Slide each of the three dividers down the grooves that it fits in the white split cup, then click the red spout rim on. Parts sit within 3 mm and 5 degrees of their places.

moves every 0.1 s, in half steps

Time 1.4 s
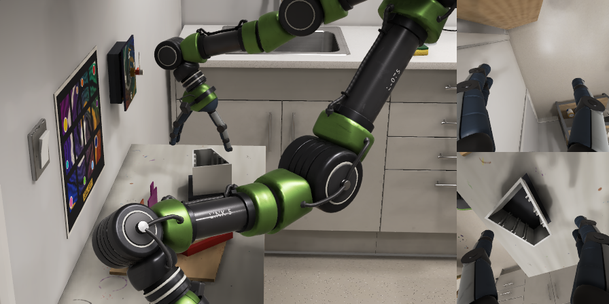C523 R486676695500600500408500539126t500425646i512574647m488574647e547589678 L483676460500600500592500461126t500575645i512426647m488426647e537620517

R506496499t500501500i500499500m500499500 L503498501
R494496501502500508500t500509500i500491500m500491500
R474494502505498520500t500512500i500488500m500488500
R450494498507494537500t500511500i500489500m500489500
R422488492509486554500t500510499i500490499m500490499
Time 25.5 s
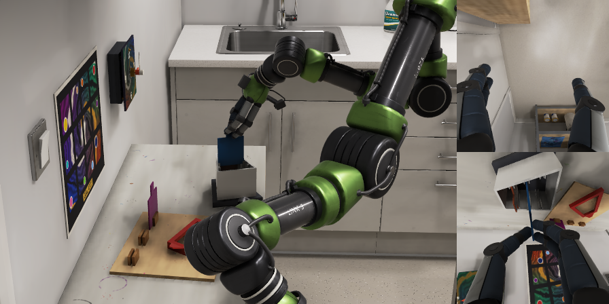C523 R505664686448583481525494403000t500491645i512507647m488507647e622640682 L515676459500600500599500483126t500575645i512426647m488426647e554620528

hold
R502514501
R502530501500502502500
R504544501505504503500
R504548499511508504500
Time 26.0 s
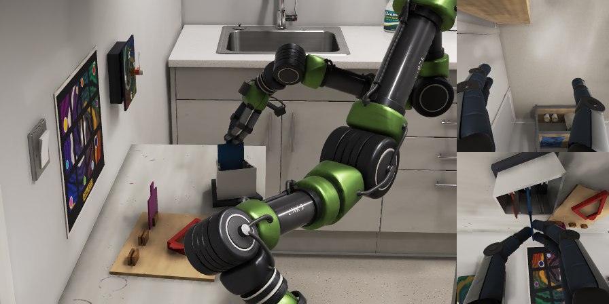C523 R505669686447583483524496403000t500491645i512507647m488507647e623640682 L515676459500600500599500483126t500575645i512426647m488426647e554620528

R504546499522516505500
R503542495532522507500
R503538495535522508500
R501532496529518508500
R502528500517512504500
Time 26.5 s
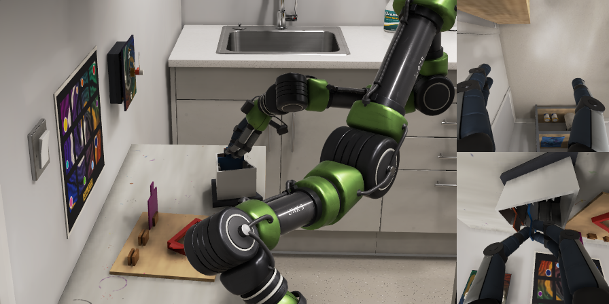C523 R505678686443582507511516402000t500491646i512507647m488507647e623640685 L515676459500600500599500483126t500575645i512426647m488426647e554620528

R502524501t500505498i500497499m500496498
R502516501t500502499i500499499m500499499
Rt500499500i500501500m500501500
Rt500498500i500502500m500502500
Rt500497500i500503500m500503500
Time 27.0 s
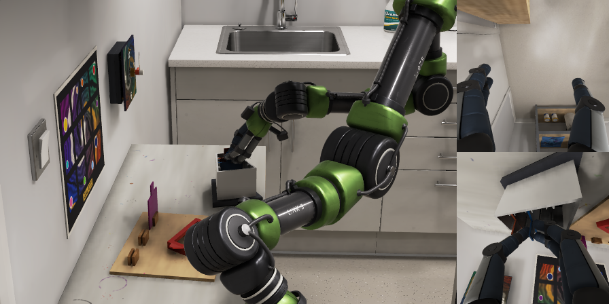C523 R505681686443581510509518402002t500489646i512508647m488509647e622640685 L515676459500600500599500483126t500575645i512426647m488426647e554620528

Rt500497500i500503500m500504500
R502500501t500498500i500504500
Rt500500499i500502500
hold
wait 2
R502482500t500500501
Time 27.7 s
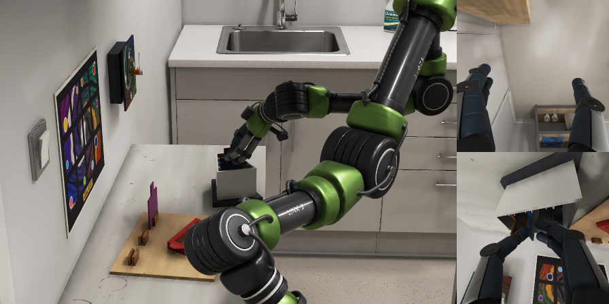C523 R505681686443581510509518402008t500487645i512512647m488512647e622640685 L515676459500600500599500483126t500575645i512426647m488426647e554620528

R499466494t500495501i500505500m500504500
R478456476500494500500t500493501i500507500m500506500
R453456456498482500500t500494500
R422466432493454497500
R400476415491426496500
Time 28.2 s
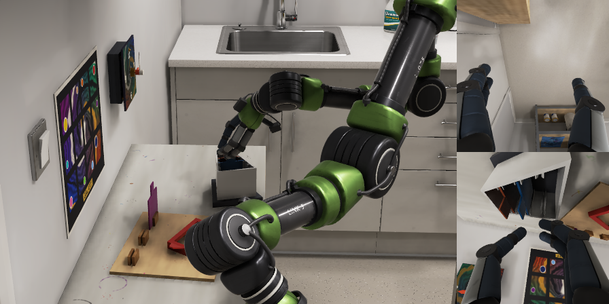C523 R498674679443582503519517403020t500481646i512518647m488518647e616640683 L515676459500600500599500483126t500575645i512426647m488426647e554620528

R388482407488402493500
R383482404488392493500
R379480405488386491500
R377480405489386490500
R380480407492392492500
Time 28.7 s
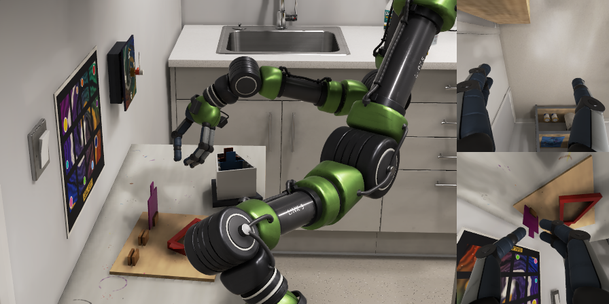C523 R477672659461584463576506435021t500480646i512519647m488518647e593639680 L515676459500600500599500483126t500575645i512426647m488426647e554620528

R387486413492406494500
R417502435495432495500
R452518460497460497500
R481522482
hold
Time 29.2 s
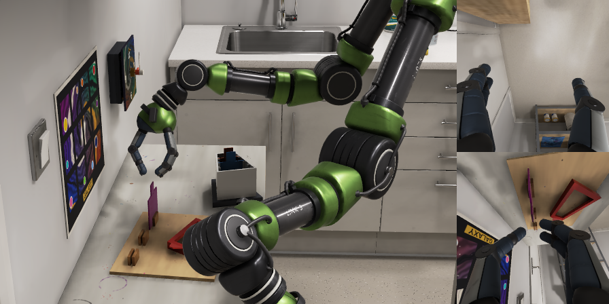C523 R458673644491584447599500484021t500480646i512519647m488518647e567630678 L515676459500600500599500483126t500575645i512426647m488426647e554620528

R502504500498498500500
hold
hold
hold
R502510501
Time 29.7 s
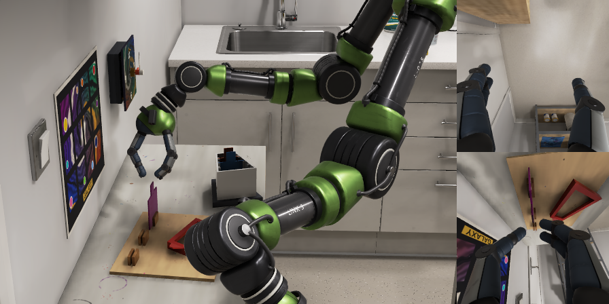C523 R458673644492584446599500485021t500480646i512519647m488518647e567630678 L515676459500600500599500483126t500575645i512426647m488426647e554620528

R502522501500502500500
R504534501
R502536501t500504500i500496500m500496500
R502536501t500503499i500497499m500497499
R502530501t500503500i500496500m500497500
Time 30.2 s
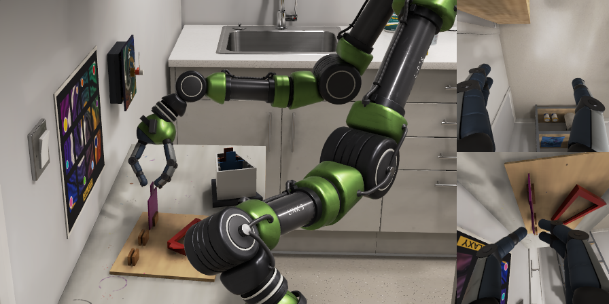C523 R458679644491584446599500484018t500482646i512517647m488517647e567630678 L515676459500600500599500483126t500575645i512426647m488426647e554620528

Rt500503499i500497499m500497499
R502508501t500501500i500499500m500499500
hold
Rt500503500i500496500m500496500
Rt500504500
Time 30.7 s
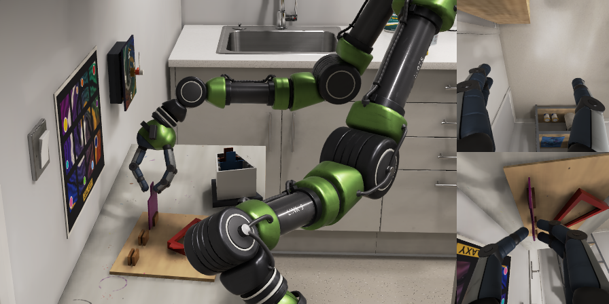C523 R458682644491584446599500484012t500485645i512514647m488514647e567630678 L515676459500600500599500483126t500575645i512426647m488426647e554620528

Ri500495500m500495500
Rt500504500i500495500m500495500
Rt500504500i500495500m500495500
Rt500504500i500495500m500495500
Rt500500499i500499500m500499500
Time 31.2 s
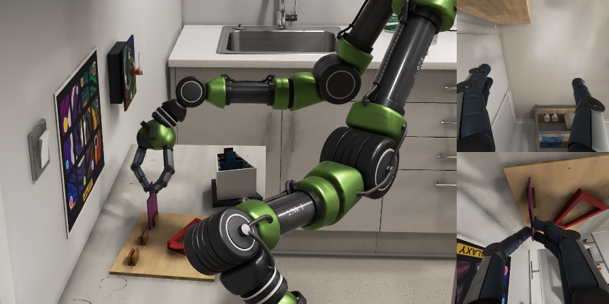C523 R458682644491584446599500484001t500489645i512508647m488507647e567630678 L515676459500600500599500483126t500575645i512426647m488426647e554620528

Rt500503498i500498498m500498498
Rt500505498i500497498m500497498
hold
hold
R502476501i500496499m500496499
R503450503
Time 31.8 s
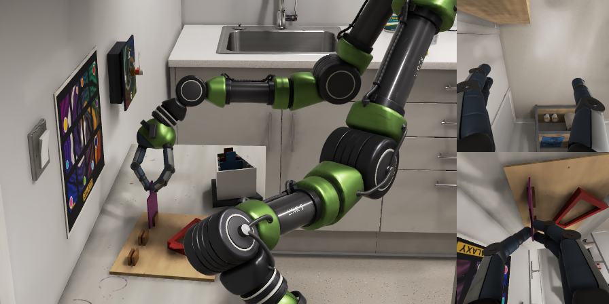C523 R458681644491584446599500484000t500491645i512508646m488507647e567630678 L515676459500600500599500483126t500575645i512426647m488426647e554620528

R505422505500502502500
R515406511500506500500
R549410534500524500500
R588424561500544498500
R620440581498566499500
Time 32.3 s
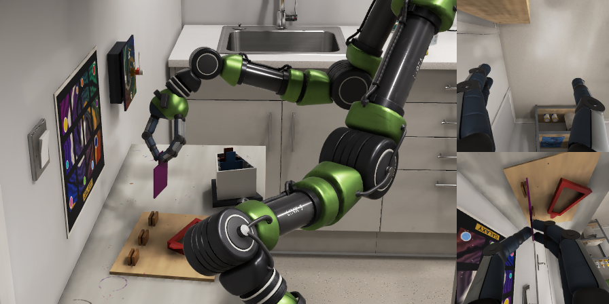C523 R467664650483584449595500468000t500491645i512507647m488507647e575634679 L515676459500600500599500483126t500575645i512426647m488426647e554620528

R633448592497580497500
R637452595497588497500
R635456596497592497500
R633458592498592499500
R625464588498588499500
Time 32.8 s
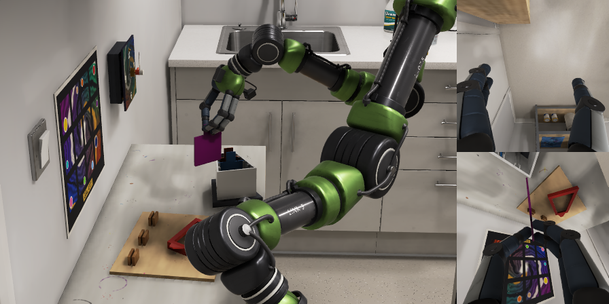C523 R494654669456584466558497418000t500491645i512507647m488507647e605640681 L515676459500600500599500483126t500575645i512426647m488426647e554620528

R606488576498576499500
R582514559498562499500
R552536537500540498500
R527546520500522498500
R512536509
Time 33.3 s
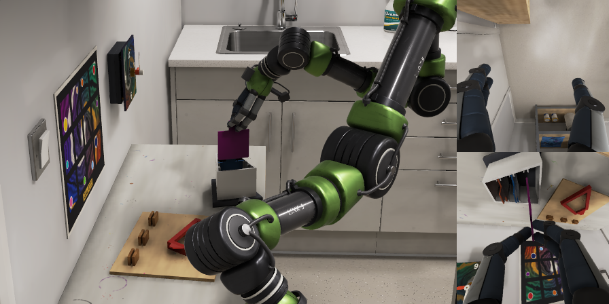C523 R507658679448583482526496404000t500491645i512507647m488507647e621640683 L515676459500600500599500483126t500575645i512426647m488426647e554620528

hold
hold
hold
hold
hold
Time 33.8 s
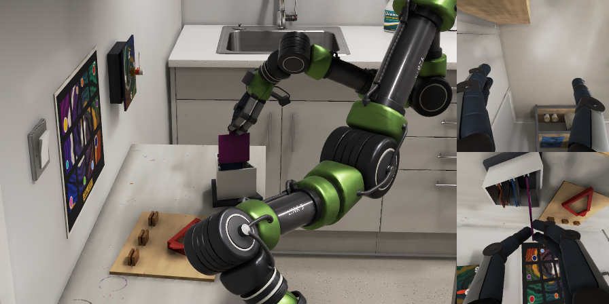C523 R507660679448584483525496403000t500491645i512507647m488507647e622640683 L515676459500600500599500483126t500575645i512426647m488426647e554620528

hold
R500500502
R500502502
R500506502
R503510503498498500500
R503514503
